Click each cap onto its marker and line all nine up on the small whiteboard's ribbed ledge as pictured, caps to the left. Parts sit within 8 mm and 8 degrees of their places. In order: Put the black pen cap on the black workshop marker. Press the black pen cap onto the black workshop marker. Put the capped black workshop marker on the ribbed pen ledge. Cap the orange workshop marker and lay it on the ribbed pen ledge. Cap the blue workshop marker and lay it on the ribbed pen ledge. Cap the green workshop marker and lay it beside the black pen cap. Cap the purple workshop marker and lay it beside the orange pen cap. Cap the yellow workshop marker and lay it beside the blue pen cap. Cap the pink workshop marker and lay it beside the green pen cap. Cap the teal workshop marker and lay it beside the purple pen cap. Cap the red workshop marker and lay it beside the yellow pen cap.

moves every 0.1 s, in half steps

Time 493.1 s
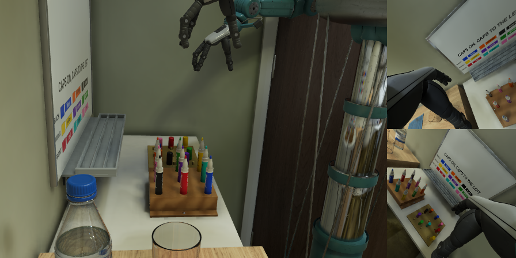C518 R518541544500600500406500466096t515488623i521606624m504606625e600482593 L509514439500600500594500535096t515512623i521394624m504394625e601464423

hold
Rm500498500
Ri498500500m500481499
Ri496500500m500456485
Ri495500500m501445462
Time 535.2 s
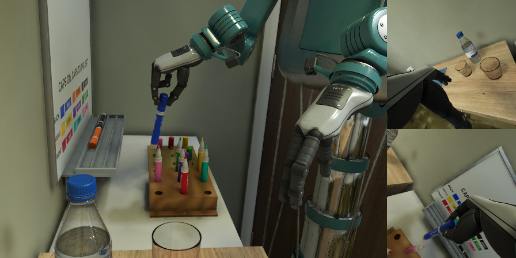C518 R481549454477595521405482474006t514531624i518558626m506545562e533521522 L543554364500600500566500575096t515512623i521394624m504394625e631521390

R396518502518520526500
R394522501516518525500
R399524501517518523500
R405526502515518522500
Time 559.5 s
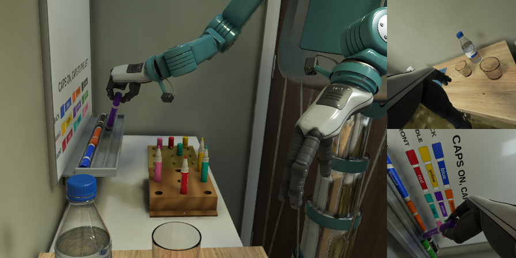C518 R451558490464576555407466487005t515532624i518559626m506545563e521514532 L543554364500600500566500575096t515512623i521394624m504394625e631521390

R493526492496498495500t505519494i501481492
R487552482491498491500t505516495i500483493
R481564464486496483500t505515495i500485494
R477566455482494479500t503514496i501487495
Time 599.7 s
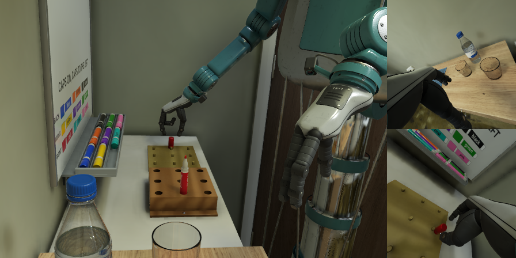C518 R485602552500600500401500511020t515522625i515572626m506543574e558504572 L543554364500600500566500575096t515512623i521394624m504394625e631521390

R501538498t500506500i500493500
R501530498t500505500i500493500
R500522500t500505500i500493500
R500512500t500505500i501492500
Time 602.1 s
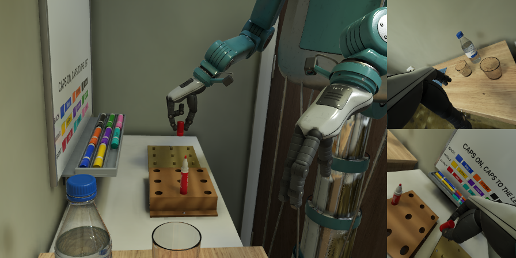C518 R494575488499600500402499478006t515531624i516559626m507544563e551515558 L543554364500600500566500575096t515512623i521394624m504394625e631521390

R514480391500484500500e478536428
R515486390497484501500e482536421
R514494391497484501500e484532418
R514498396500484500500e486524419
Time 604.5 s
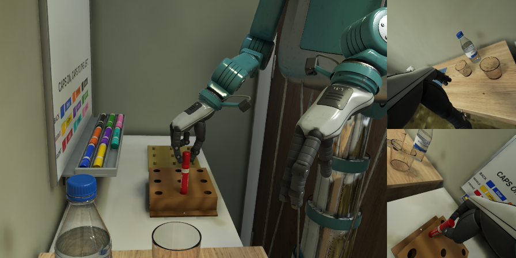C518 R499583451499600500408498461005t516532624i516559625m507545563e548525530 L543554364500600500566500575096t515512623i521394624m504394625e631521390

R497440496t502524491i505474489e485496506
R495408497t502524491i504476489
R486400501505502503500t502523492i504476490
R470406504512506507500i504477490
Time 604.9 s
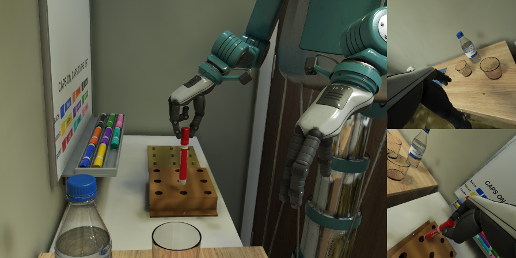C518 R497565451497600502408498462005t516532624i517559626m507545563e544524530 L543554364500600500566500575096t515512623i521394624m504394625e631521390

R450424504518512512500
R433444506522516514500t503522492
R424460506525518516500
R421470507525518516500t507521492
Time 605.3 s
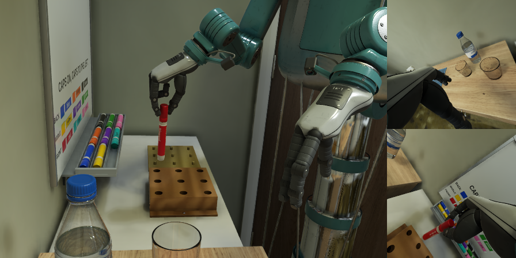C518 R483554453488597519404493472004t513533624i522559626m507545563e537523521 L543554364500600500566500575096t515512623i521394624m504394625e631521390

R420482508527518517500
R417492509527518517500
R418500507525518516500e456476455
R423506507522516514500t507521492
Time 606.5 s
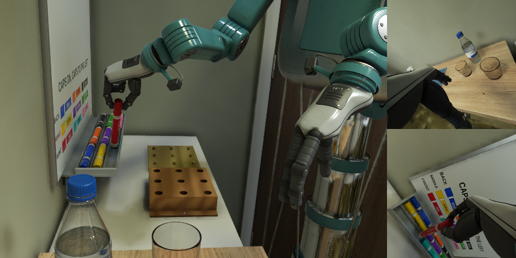C518 R458553456478586546402483487005t519532624i522559626m507545563e523516504 L543554364500600500566500575096t515512623i521394624m504394625e631521390

Rt505522492
R501500503t505520493i498478491
R499510522t504518494i497481492
R498524540t501516495i497483493
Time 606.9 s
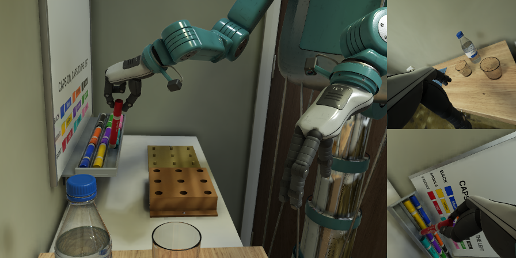C518 R458554458478586546402483487006t522532624i519559626m507545563e524516506 L543554364500600500566500575096t515512623i521394624m504394625e631521390

R498530515496498495500t498514496i499486495
R499532472489498491500t497512496i502489496
R498536437484498487500t496512496
R498546430483498486500t497511497
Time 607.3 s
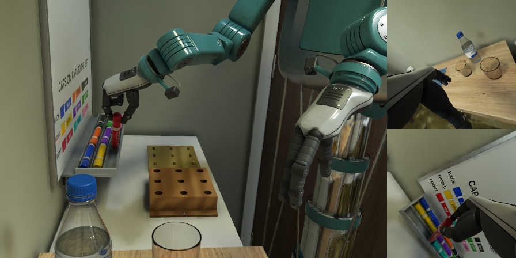C518 R458562453484591539402488486006t521532624i516559626m507545563e524516504 L543554364500600500566500575096t515512623i521394624m504394625e631521390

R494558437483498486500
R492568452483498486500i502489497
R491570467484498487500
R493568480486498488500
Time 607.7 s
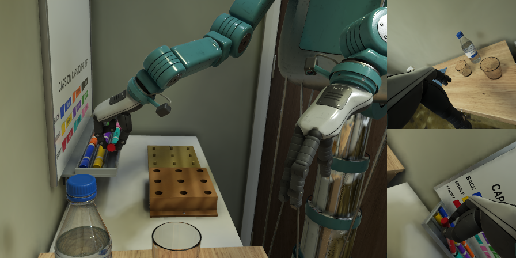C518 R456574444492595530401496486006t519531624i516559626m507545563e524513493 L543554364500600500566500575096t515512623i521394624m504394625e631521390

R496554491489500491500
R497536496491500495500t500511497
R498520499495500497500
hold
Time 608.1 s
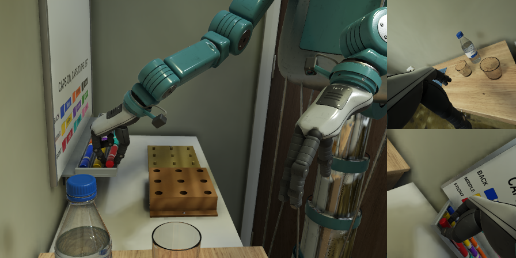C518 R456583442496597524401500486006t517531624i516560626m507545563e523511490 L543554364500600500566500575096t515512623i521394624m504394625e631521390

R500502500
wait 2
R500500500496500500500t501506498i501494498
R499500502494500499500t500501500i500499500
Rt500499500i500501500
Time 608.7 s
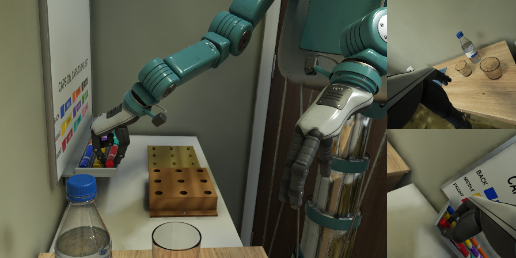C518 R456583442496597522401500486007t517531624i516560626m507545563e523512491 L543554364500600500566500575096t515512623i521394624m504394625e631521390

R500500500497500501500t500499500i500502500
R500498500497500501500t500498500i500502500
R502494501496500500500t500497500i499502500
R500486500494500499500t500493500i500508500m500500502
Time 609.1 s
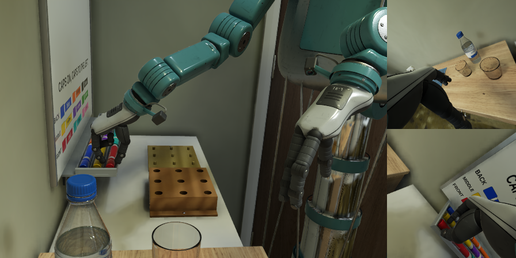C518 R456582442497598519401499486011t517528625i516563626m507545563e524513493 L543554364500600500566500575096t515512623i521394624m504394625e631521390

R501476503494500499500t499491500i500510499m500498506
R509456516496500500500t499495500i500508499m500499504
R520442534496500500500t499498500m500499507e502520570
R540458561494500499500t499500500m500500506e512526598
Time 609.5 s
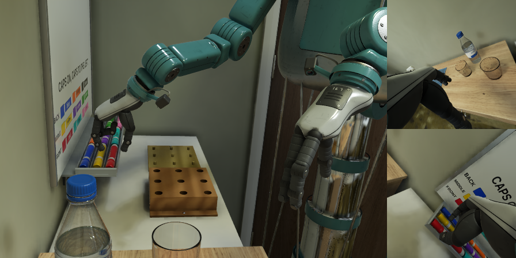C518 R458574445497599515401499486022t516521625i515572625m507544569e525516502 L543554364500600500566500575096t515512623i521394624m504394625e631521390

R555488583494500499500
R563508597492500498500
R563510597492500498500m500500501
R561512596492500498500
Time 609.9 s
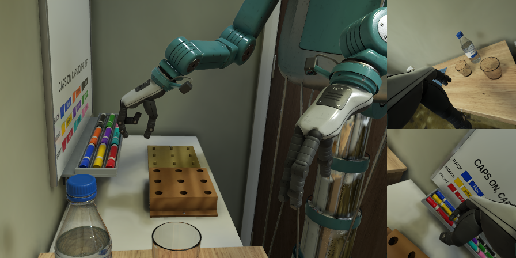C518 R470573464498600509401499486022t516521625i515573625m507544574e533521526 L543554364500600500566500575096t515512623i521394624m504394625e631521390

R561512596494500499500
R561512596494500499500
R561512596492500498500e547472609
R561512593493500496500
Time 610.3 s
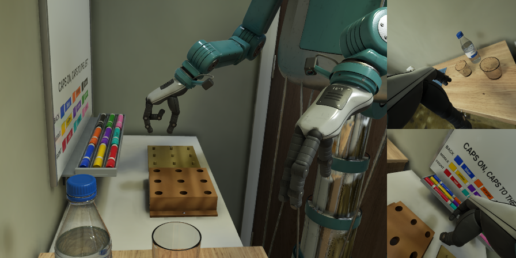C518 R483576483498600504401499486022t515521625i515573625m507544574e544518549 L543554364500600500566500575096t515512623i521394624m504394625e631521390

R557510587495500497500
R545508568496500500500
R530506549496500500500
R515504527
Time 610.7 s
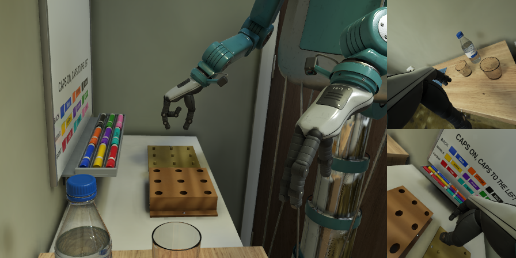C518 R492577497499600500401499486022t515521625i515573625m507544574e552511564 L543554364500600500566500575096t515512623i521394624m504394625e631521390

hold
hold
hold
hold
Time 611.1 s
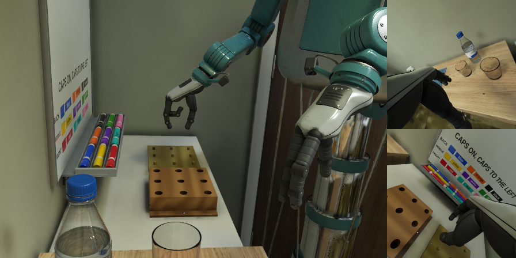C518 R493577499499600499401499486022t515521625i515573625m507544574e553510565 L543554364500600500566500575096t515512623i521394624m504394625e631521390

hold
hold
hold
hold
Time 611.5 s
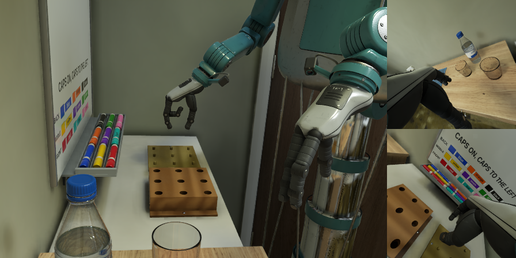C518 R493577499499600500401499486022t515521625i515573625m507544574e553510565 L543554364500600500566500575096t515512623i521394624m504394625e631521390

done
